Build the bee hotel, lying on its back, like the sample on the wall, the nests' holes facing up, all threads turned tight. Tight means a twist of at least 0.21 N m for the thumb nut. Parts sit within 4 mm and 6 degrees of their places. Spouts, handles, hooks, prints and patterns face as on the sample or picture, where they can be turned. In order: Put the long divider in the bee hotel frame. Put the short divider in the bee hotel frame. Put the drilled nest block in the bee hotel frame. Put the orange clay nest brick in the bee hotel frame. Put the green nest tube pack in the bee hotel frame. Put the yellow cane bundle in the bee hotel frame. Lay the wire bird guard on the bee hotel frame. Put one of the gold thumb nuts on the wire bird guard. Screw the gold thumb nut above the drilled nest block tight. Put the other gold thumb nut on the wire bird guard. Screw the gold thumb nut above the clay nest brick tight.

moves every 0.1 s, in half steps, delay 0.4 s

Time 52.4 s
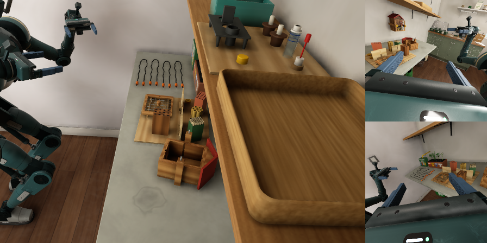C535 R399614485565512575575507434110e352681432 L397629588546507411411504454110e343692651

hold
R500496500 L500496500
R500486500e500486500 L500486500e500486500
R500474500e499474502 L500474500e498474499
R500462500e499462502 L500462500e498462499
R500454500e501454498 L500454500e502454501
R500446500e502446494 L500446500e506448502
R500448500e501448496 L500448500e506450502
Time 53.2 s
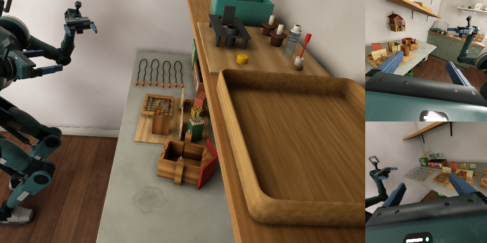C535 R399612485565512575575507434110e352680432 L397626588546507411411504454110e344691651

R500454500e500454497 L500454500e502454501
R500458500e500458500 L500460500e499458502
R500458500e500458500 L500460500e500460500
R500462500e500462503 L500462500e498462499
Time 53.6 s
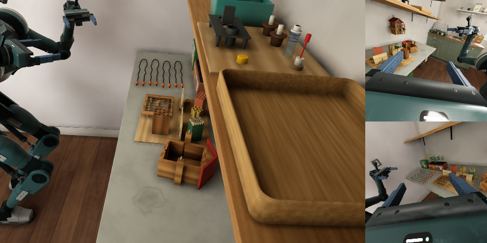C535 R399600485565512575575507434110e352667431 L397614588546507411411505454110e345679651

R500462500e500464503 L500462500e498462499
R500462500e499462502 L500460500e498460499
R500456500e500456500 L500456500e500456500
R500456500e500456500 L500456500e500456500
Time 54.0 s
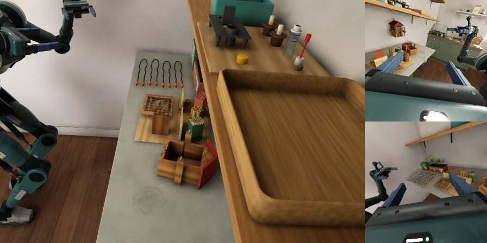C535 R399591485565512575575507434110e352658431 L397606588546507411411504454110e344670651

R500458500e500458500 L500458500e500458500
R500460500e500460500 L500460500e498460499
R500466500e499468504 L500466500e494466498
R500478500e500480507 L500478500e492476497
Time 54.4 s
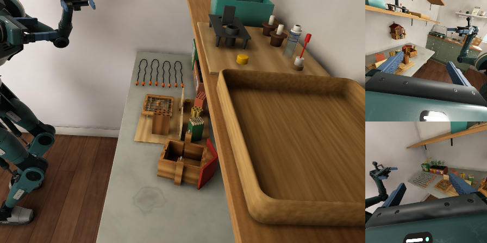C535 R399582485565512575575507434110e352649431 L397597588546507411411504454110e344661651

hold
hold
hold
hold
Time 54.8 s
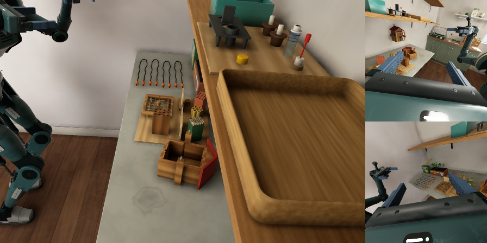C535 R399575485565512575575507434110e352642432 L397590588546507411411504454110e343654651

hold
hold
B501498500
B503496500
B505493499
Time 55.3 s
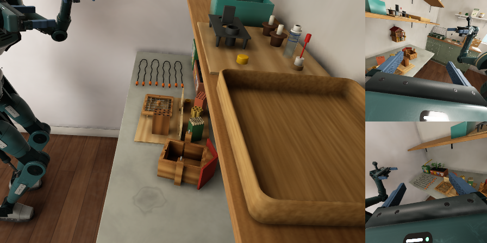C535 R399575485565512575575507434110e352642432 L397590588546507411411504454110e343653651

B507490499
B509486498
B510484498
B512481498
B514479498
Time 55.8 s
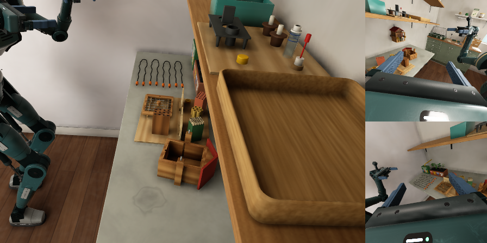C535 R401575483565512575575507434110e354642430 L398590586546507411411504454110e346653648

B516477498
B517474497
B518472497
B520470497
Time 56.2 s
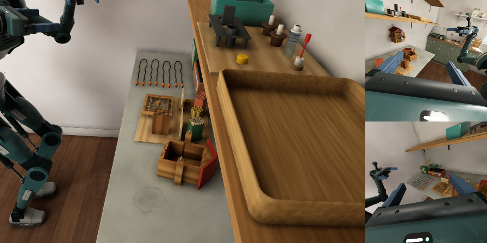C535 R406575476566512574574507433110e359642423 L404589579545507411411504455110e353653641

B521468497
B522466496
B523464496
B524463496
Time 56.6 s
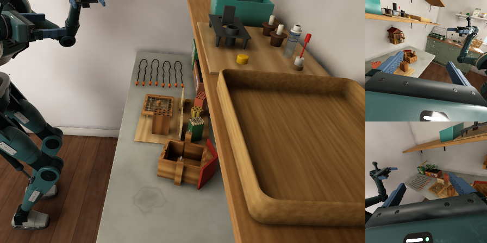C535 R415575466566512574574507433110e368642412 L414589568545507411410504456110e363653631

B525462496
B526462496
B526461496
B526460495
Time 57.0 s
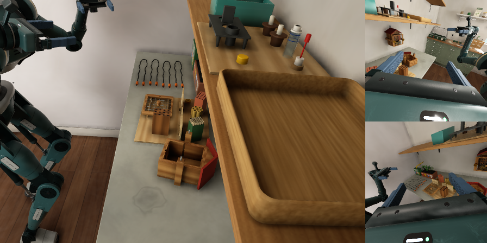C535 R425575453567512573573507432110e376642402 L425589556544507410410504457110e373653620

B526459495
B527459496
B527460496
B526460496
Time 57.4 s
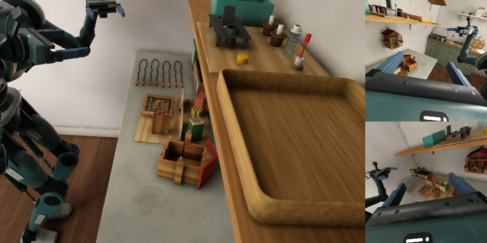C535 R439575436568512572572507431110e391642382 L441590538542507410409504458110e392653601

B526460495
B526461496
B525462496
B524463496
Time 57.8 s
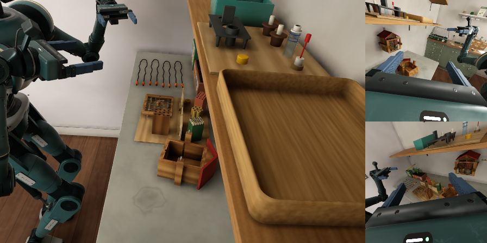C535 R452575419569512571571507430110e403642366 L455590521541507409409504459110e407653585

B523465496
B522467496
B521468497
B520470497
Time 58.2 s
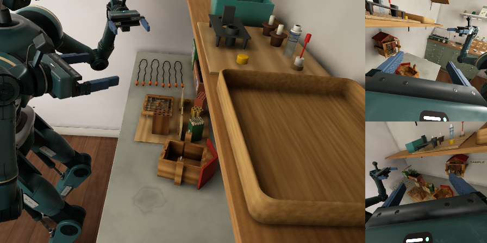C535 R464575402570512571570507429110e414642351 L468590505540507409408504460110e421653569

B518472497
B517474497
B515476497
B514479498
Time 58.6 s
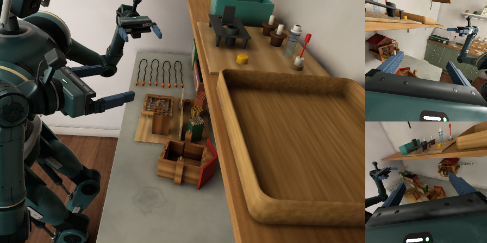C535 R473575390570512570570507429110e422642341 L478589492539507408408504461110e430653559

B512482498
B510485498
B508487499
B507490499
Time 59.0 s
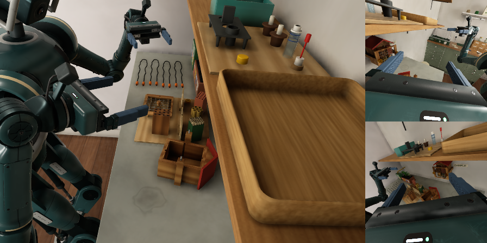C535 R481575378571512569569507428110e429642330 L487589481538507408408504462110e439653548

B505493499
B503496499
hold
hold
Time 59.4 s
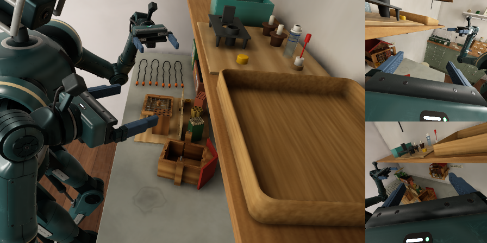C535 R486575371571512569569507428110e435642322 L493589473538507408407504462110e446653540

hold
hold
hold
L503510502506502502460
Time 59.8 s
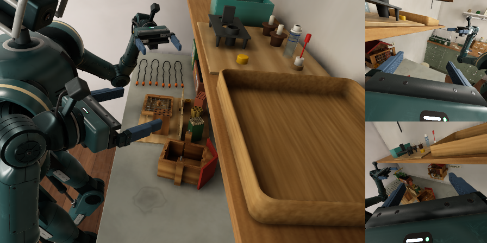C535 R488575369572512569569507428110e435642321 L494589472538507408407504462110e447653539

L507524507511502505460
L514544515519504508460
L521560519528506512460
L523568523532508513460
L522572525535510512460
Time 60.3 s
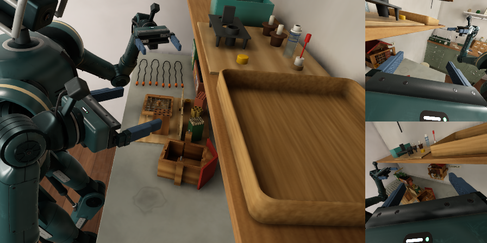C535 R487575369572512569569507428110e435642321 L494591472537510408407505463103e446653541

L522572525535510512460
L523570526536508511464
L522572528536508511500e510480507
L522572528536508511500
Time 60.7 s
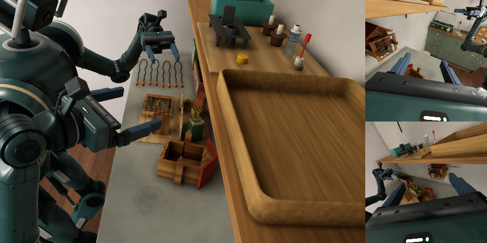C535 R488575369572512569569507428110e435642321 L498602476532528410405504468071e446650544

L523570526538508509500
L524570529536508508500
L523568530536510508500e510468514
L523570530537510506500e510464514
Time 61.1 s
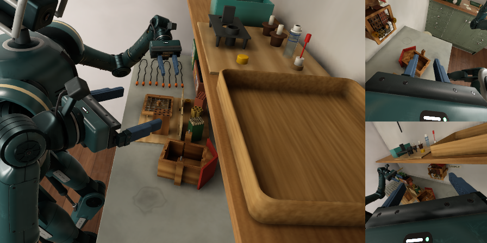C535 R487575369572512569569507427110e435642321 L503617481522553418403503475035e447645548

L523568530537508506500e510460514
L524568529537508506500e513466506
L524566532538508505500e518472498
L524566532537510504500e517474497
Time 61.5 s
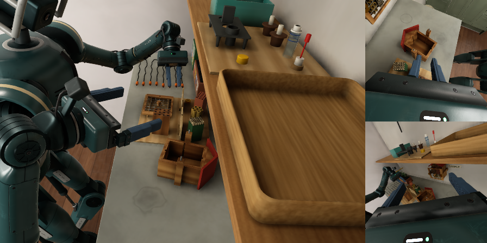C535 R488575370572512569569507427110e435642321 L508634488512577437401502484026e450638550

L524566532537510504500e517478493
L524564532538508502500
L524562529536508501500
L522558528533510501500
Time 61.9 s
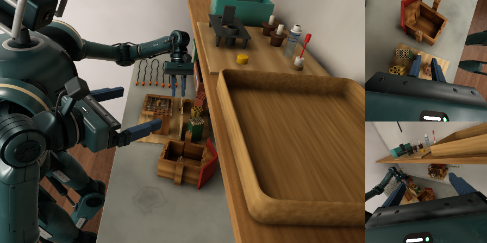C535 R487575369572512569569507427110e435642321 L513647494505590457400501490026e452633550

L517546524526508501500
L513532516520504499500
L509520511513502499500
L505514506509502501500
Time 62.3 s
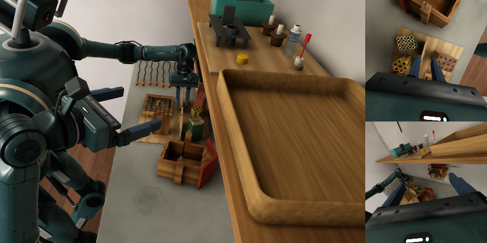C535 R488575369572512569569507427110e435642321 L518663501501599485400501498026e457629547

L502508504506502499500
L502504501
hold
L500502500502500501500
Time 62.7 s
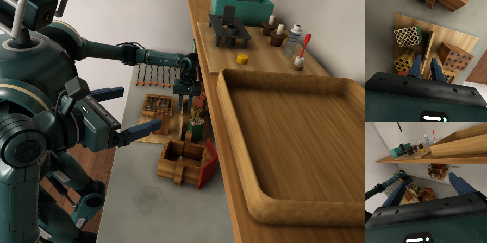C535 R488575369572512569569507427110e435642321 L521669504500600497400500502026e459629545

hold
hold
hold
L497508500
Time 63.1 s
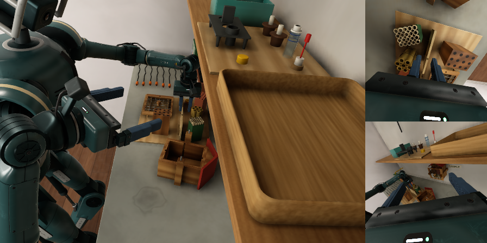C535 R487575370572512569569507428110e435642321 L521670505501600500400501503026e459629544

L493518500499500502500
L490532500
L492542501499502502500
L494544501
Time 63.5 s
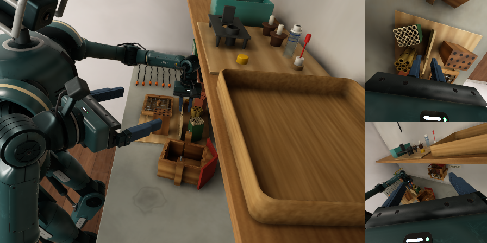C535 R488575369572512569569507428110e435642321 L521671505500600501400500503026e459630544

L497540500
L500532500
L500526500
L500514500
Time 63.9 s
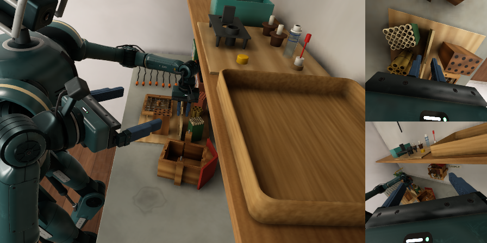C535 R488575369572512569569507428110e435642321 L519679505499600500400499504026e457633545

hold
hold
L500500500500500500474
hold
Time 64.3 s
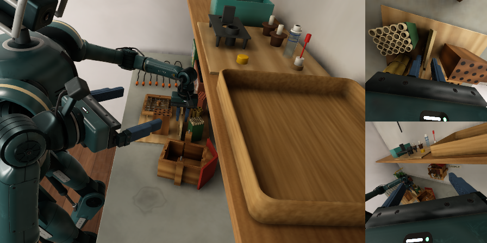C535 R488575369572512569569507428110e435642321 L519684505499600500400499504026e456635545

hold
hold
hold
hold
hold
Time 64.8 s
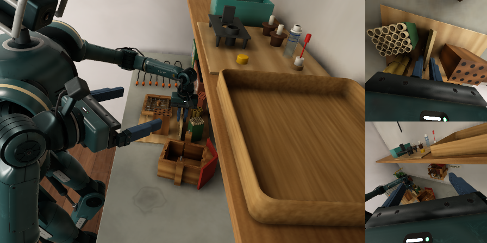C535 R488575369572512569569507428110e435642321 L519684505499600500400499504007e456635545

hold
L500482500
L500462500
L501440498
L501424496500496497500
L503418482500488493500e511464505
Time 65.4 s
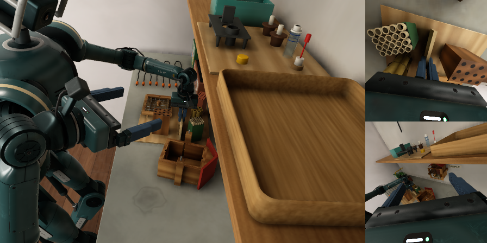C535 R488575369572512569569507428110e435642321 L519684505499600500400499504005e456635545

L503424471501480488500e514462500
L506444460501474484500
L508464457502470480500
L509476455502468480500
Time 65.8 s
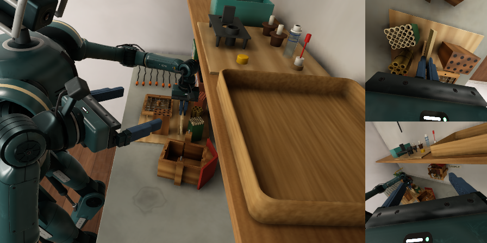C535 R488575370572512569569507428110e435642321 L520670505501600500400501502005e458628546

L507476456504466481500e520478482
L507478456505466482500e522474479
L507478456505468482500e524474473
L505480455506468485500e526464470
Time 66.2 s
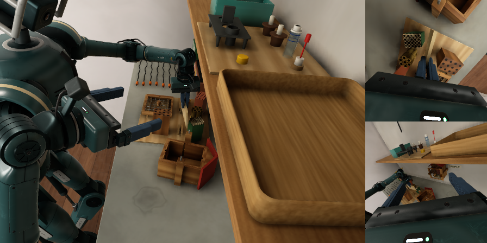C535 R488575369572512569569507428110e435642321 L521660496513599503403513482005e461625543

L505480455508466486500e530450465
L505480455506464487500e530448457
L503480453505464489500e529446452
L503482453507464490500e527446443
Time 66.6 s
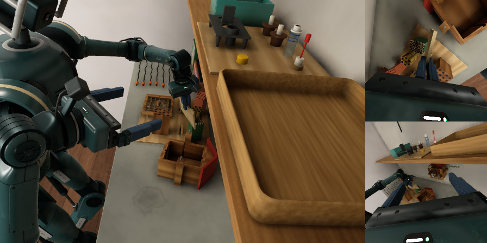C535 R488575370572512569569507428110e435642321 L522655487524596511412527460005e466619538

L502484452507464493500e524448438
L502484452505464493500e521446432
L500490451503462495500e516450428
L500490448502462497500e512458423
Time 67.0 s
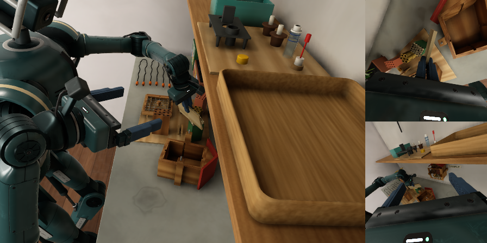C535 R488575370572512569569507427110e435642321 L523651478528593522426536443005e471610531

L500488448501462498500e509458418
L500494448500464500500e503472422
L500496448497464500500e501478422
L498504450493466503500
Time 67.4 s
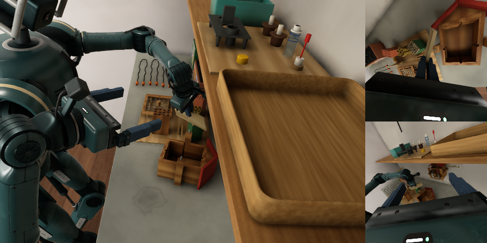C535 R488575370572512569569507427110e435642321 L523648466524591535449542425005e476597512

L498512454486470502500
L499530467477482506500
L500542483468492507500
L499548492464498506500
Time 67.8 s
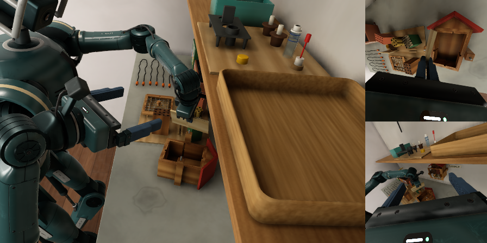C535 R488575369572512569568507427110e435642321 L523647457514591539468542415005e477592499

L499546492464500506500
L500536493472502505500
L501526496479502505500
L500518497486500502500
